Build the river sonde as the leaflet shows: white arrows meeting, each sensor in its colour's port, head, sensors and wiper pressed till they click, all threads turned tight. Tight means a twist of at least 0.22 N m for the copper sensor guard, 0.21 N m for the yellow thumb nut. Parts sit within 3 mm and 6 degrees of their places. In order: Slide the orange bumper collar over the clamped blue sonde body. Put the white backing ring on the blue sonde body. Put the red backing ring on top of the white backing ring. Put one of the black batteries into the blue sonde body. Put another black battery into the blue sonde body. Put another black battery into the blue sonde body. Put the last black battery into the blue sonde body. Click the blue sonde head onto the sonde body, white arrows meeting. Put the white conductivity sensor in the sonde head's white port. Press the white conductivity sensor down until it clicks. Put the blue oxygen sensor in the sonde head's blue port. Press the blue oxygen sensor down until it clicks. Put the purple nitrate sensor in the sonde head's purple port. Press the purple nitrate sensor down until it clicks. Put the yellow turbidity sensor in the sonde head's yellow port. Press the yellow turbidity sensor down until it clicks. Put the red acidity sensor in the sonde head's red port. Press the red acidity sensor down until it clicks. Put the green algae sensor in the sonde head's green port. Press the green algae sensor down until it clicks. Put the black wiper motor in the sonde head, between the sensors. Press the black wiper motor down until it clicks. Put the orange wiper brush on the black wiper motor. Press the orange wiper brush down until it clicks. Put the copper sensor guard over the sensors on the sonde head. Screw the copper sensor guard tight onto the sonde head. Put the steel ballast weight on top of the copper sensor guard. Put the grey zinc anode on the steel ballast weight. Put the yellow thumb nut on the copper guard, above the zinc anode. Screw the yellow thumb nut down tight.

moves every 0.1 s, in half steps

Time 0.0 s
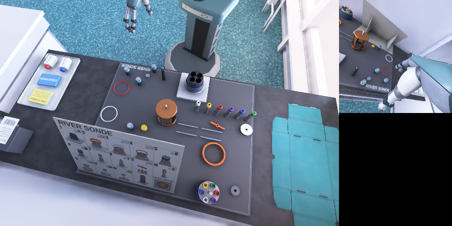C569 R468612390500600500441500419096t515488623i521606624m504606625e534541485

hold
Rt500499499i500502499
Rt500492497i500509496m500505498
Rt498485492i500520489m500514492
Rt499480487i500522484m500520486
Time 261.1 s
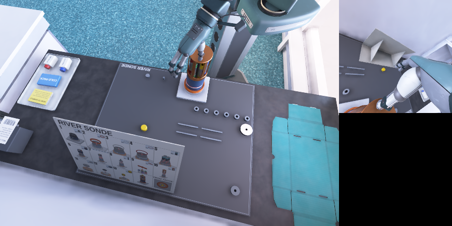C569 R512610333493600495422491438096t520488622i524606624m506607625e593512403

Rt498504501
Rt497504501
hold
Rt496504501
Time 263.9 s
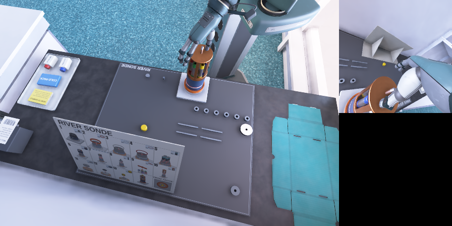C569 R520610344493600495421491439096t515493623i524606624m506607625e602509411

R512508461498492501500t504499500
R505508460498494501500
R495508462498496501500
R484508468498498501500
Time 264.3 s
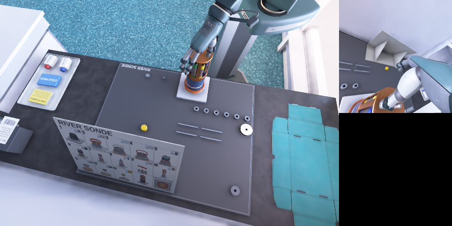C569 R520611336493600495424491435096t515491622i524606624m506607625e599510408

R474508475
R469508482
R462508492496504502500
R462506501496506502500
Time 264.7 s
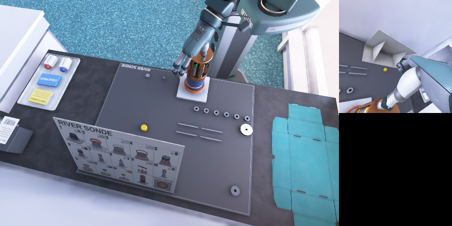C569 R514611333494600495423492437096t519489622i524606624m506607625e594512404

R473506504
R488506504497502504500
R496506502t498503501
hold
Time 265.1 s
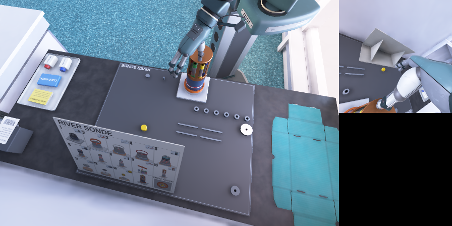C569 R511611333493600494422491438096t520489622i524606624m506607625e592512403

Rt496504500
hold
Rt495504500
R491506504498502501500t495503500
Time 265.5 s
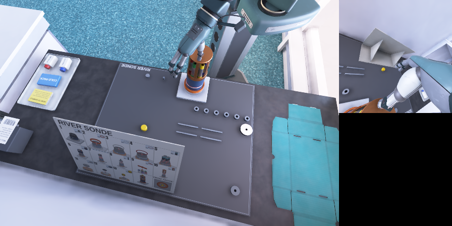C569 R511611334493600494422491438096t518490622i524606624m506607625e592512403

R478506515498506501500
R472506525499508503500t495502500
R476506532499508503500t494502500
R486506538499508503500
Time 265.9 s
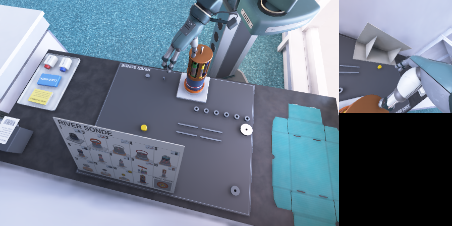C569 R506611339493600494418491443096t516492622i524606624m506607625e591512404

R495504540499506503500
R504504540499506503500t496500500
R513504536
R522504531501502502500t498499500
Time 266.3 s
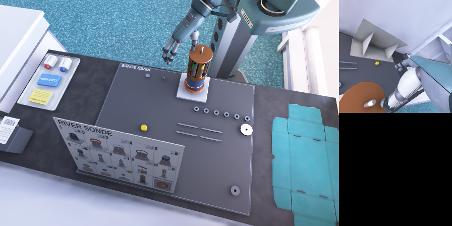C569 R508611347492600494416490446096t513494622i524606624m506607625e594511407

R529506523
R536506513500498500500t500498500
R539506503500496500500t501498500
R530506498500496500500t503498500
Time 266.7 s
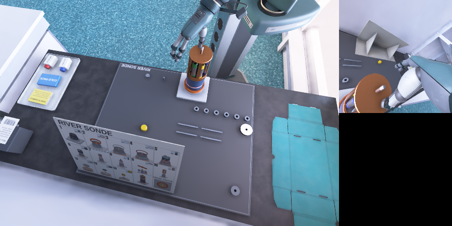C569 R515611349492600494417490445096t512494623i524606624m506607625e600510411

Rt504498500
Rt504498500
Rt505498500
hold
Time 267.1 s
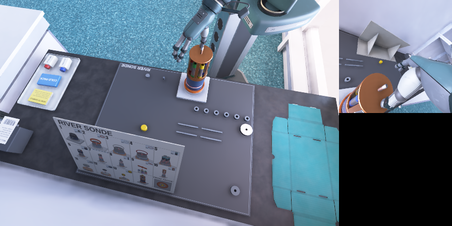C569 R516611349493600495417491444096t513494623i524606624m506607625e601510411

Rt506498500
Rt506498500
R504504498499500503500t506498500
R515506490499496503500t506499500
R526508480500492500500
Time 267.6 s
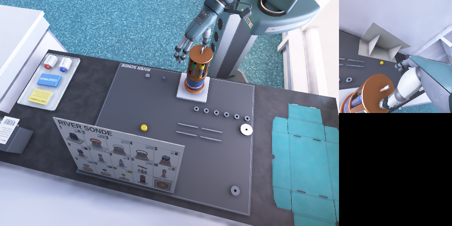C569 R518611347492600495419490442096t515493622i524606624m506607625e601510411

R526508471500492500500
R522508464498492501500t506499500
R513508462498492501500
R503510461498494501500
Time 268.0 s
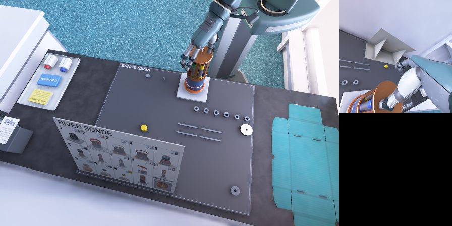C569 R522611340493600495423491437096t515490622i524606624m506607625e601510410

R492510462496496502500
R483508466496498502500
R473508473
R466508481497502504500
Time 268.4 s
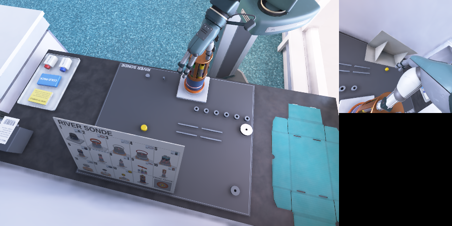C569 R518611334494600495424492435096t520487622i524606624m506607625e596511405

R461508493497504504500t501504501
R458508501497506504500t499505501
R470508502t496505501
R487508502497502504500t493506501
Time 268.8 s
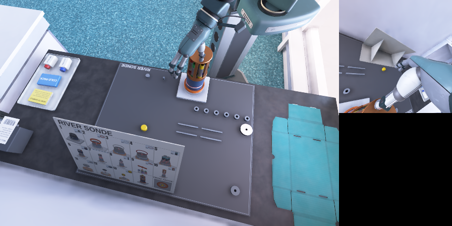C569 R512611333493600495422492438096t523487622i524606624m506607625e592512403

Rt492506501
Rt490506501
Rt489506500
Rt489506500
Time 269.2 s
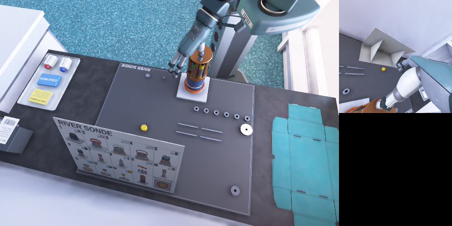C569 R511611334493600495422491438096t519489622i524606624m506607625e592512403

Rt489505500
R496508500499500503500
R486508507499502503500t491504500
R478508515497504504500
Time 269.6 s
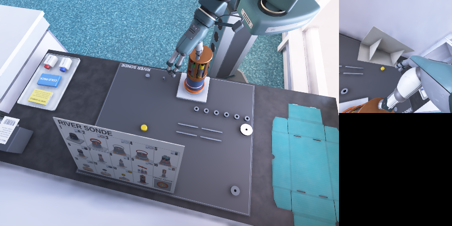C569 R509611335493600495421492440096t516490622i524606624m506607625e592512403

R478508520497506504500
R482508522499506503500
R487508527499504503500
R492504524499504503500
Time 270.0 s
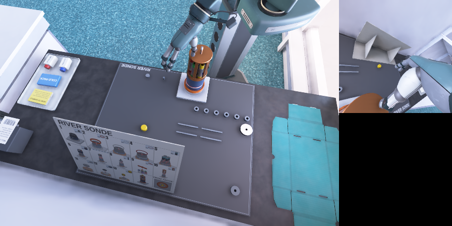C569 R506611340493600495418491444096t515492622i524606624m506607625e591512404

R495500513
R497494504
R500486500t499500500
R508484503504494503500t504496501
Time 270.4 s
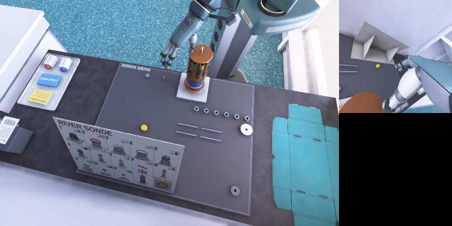C569 R506609341492600495418491444096t509493622i524606624m506607625e592512405

R524492508510486506500t506495501
R535498512514480506500t505495501
R539500512517476507500
R539500512517476507500
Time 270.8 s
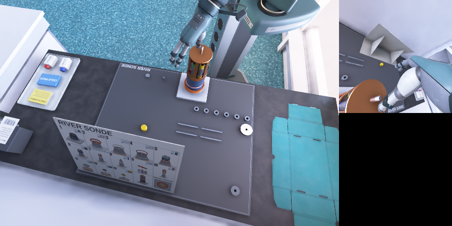C569 R513608344487599504429493430096t515487623i524606624m506607625e597510408

R540502514515476508500
R540502514515476508500
R542502513515476508500
R541502511513476509500
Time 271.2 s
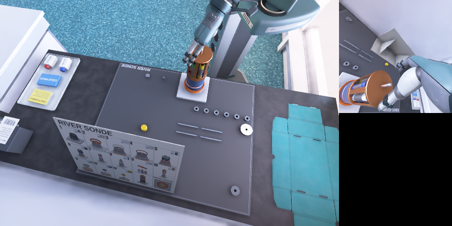C569 R522609347479597512443497418096t515487623i524606624m506607625e603509412

R540502514513476509500
R533500513511480508500
R518500505504490504500
hold
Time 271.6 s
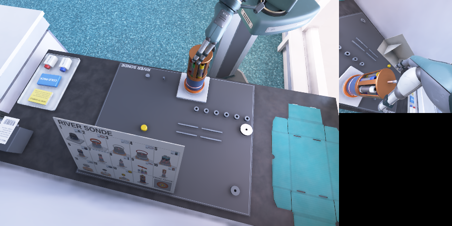C569 R527609350472595514453500412096t515487623i524606624m506607625e608509416

hold
hold
hold
R499502498
R499512498
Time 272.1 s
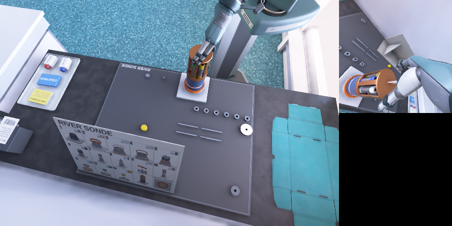C569 R527609349472595514453500412096t515487623i524606624m506607625e608509416

R499524498
R500526500
R500520500
R500510500
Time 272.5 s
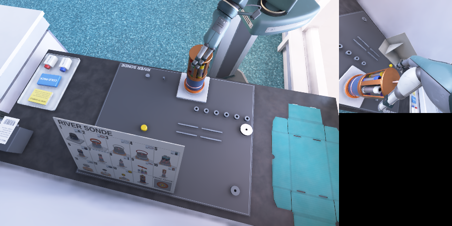C569 R527614349473595514453500412096t515487623i524606624m506607625e605509413

hold
R500500500
hold
Rt500505501i500492501m500494500
hold
Rt500507501i500493500m500494500
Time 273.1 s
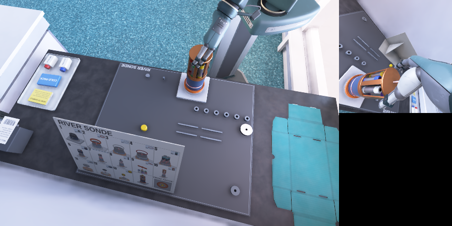C569 R527614349472595514453500412093t515492624i524598625m506602625e605509413

Rt500507500i500495500m500494500
Rt500506500i500494500m500494500
Rt500506500i500494500m500494500
Rt500501500i500499500m500494500
Rt500504501i500498501m500499501
Rt500509501i500495501m500497500
Rt500515501i500493501m500495500
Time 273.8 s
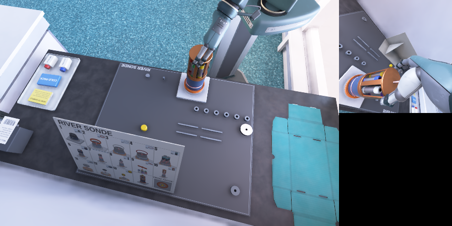C569 R527614349472595514453500412082t515498624i524594625m506596625e605509413

Rt501516501i499492501m500494500
Rt501515501m500494500
hold
R498500501497506495500
R496500500495514489500
R496500500494518487500
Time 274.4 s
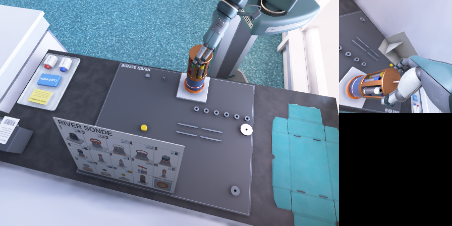C569 R527614349477596514449500414081t514498624i524594626m506596625e605509413

R495500503491522487500
R495500503490524485500
R495498503491524487500t504514501m500493500
R493498504489524487500
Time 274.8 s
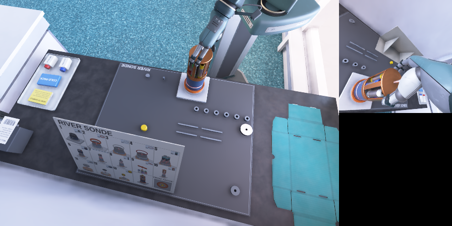C569 R527614349489599510436500423081t512499624i524594626m506596625e604509412

R494500505489524487500t507514501
R494500505489524487500
R494500505488524488500
R495500507488526490500t508515501
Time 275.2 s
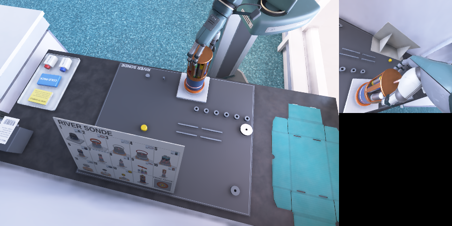C569 R527614348498600502423500436081t515498624i524593626m507596625e604509412

R493500508488526490500
R493500508487524491500
R495500507487524491500
R495500507487522493500t503514501i498494500m499493500
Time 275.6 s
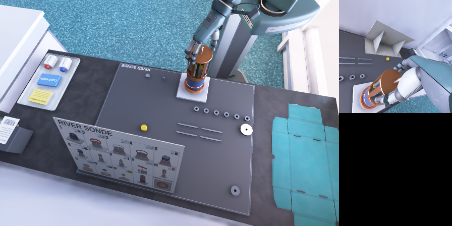C569 R526614348505600492413500450080t516499624i525593626m507596625e604509413

R496500509490518494500
R496500509494512496500
hold
hold
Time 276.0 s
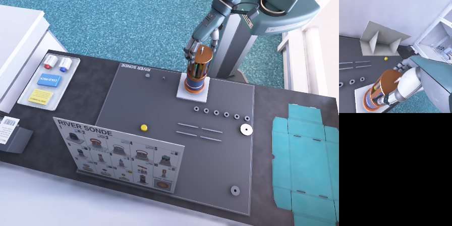C569 R526614348506599487410500457080t515499624i525593625m507596625e604509413

Rt503510501i499496500m499494500
Rt501503500i500499500m500498500
Rt500499500i500501500m500501500
Rt500497500i500503500m500503500
Rt500495500i500505500m500505500
Rt500488498i499509499m499510500
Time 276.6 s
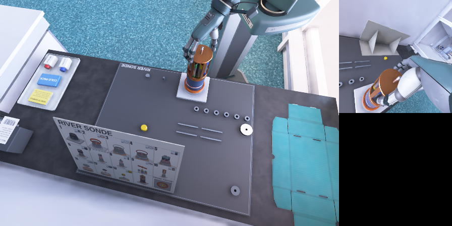C569 R526614349506599487409500458089t515495624i525597625m507600625e604509413

Rt500491499i499507500m499508500
Ri499505499
Ri499503499m500501500
Rt500501500
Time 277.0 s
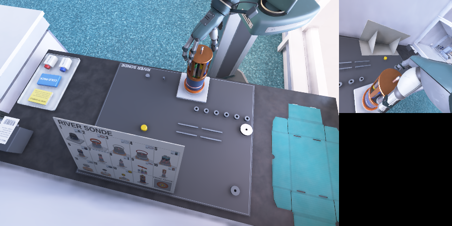C569 R526614349506599487409500458096t515487623i524602626m506607625e604509413

hold
hold
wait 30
R500498500
R500494500
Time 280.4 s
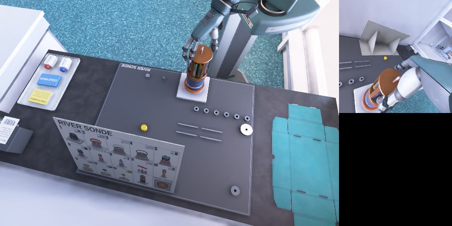C569 R526614349506599487409500458096t515488623i523602626m507607625e604509413

R500484500
R500472500
R500462500
R500460500
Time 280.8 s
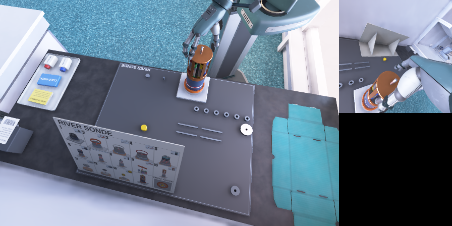C569 R526608349506599487409500458096t515488623i523602626m507607625e607509415

R500474500
hold
hold
hold
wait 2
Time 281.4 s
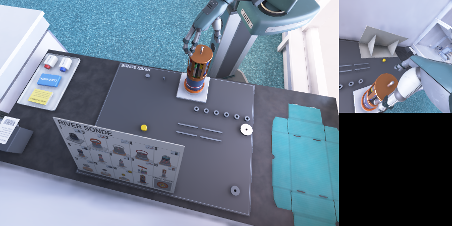C569 R526605349506599487409500458096t515488623i523602626m507607625e609509416

R503486496t500511502i501493500m500490500
R508474489498498501500i501490500m500487500
R523484479497496499500t500510501m500487500
R533506468495494498500t500506500i500499499m500495500
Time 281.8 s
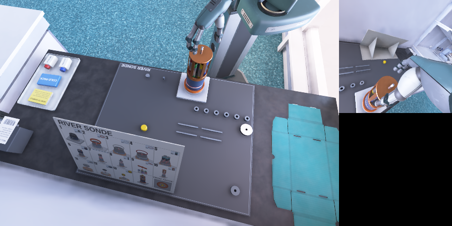C569 R528602347507599486410500457081t515498624i524592626m507595625e611509418

R545522455493492499500t500505500i500498500m500496501
R554534446490490498500t500503500i500499500m500498500
R559544444490490498500t500506501i500495500m500495500
R560554441489490496500t500503500i499500500m500499500
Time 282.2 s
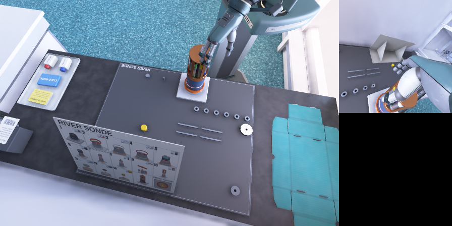C569 R539609337509598480413498451073t516503624i524591626m506591625e609509416

R558558442489490496500t500507500i500498500m500497500
R558562442489490496500t500498500i500501500m500501500
R558562442489490496500
R559564444488490495500
